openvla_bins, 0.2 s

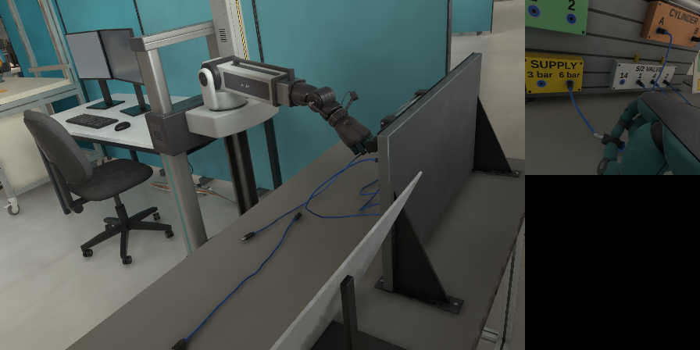R 334 -66 1264, 60 72 33, 19 28 -94, 0, tips 18 36 104, 19 58 104, 7 32 70, -8 29 65, -17 31 57. Base. Camera 592, -15 -90 -42

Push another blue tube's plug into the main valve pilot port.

155 126 110 127 151 138 1 128 128 128 128 128 128 128 128 128 128 128 128 128 128 128 128 128 128
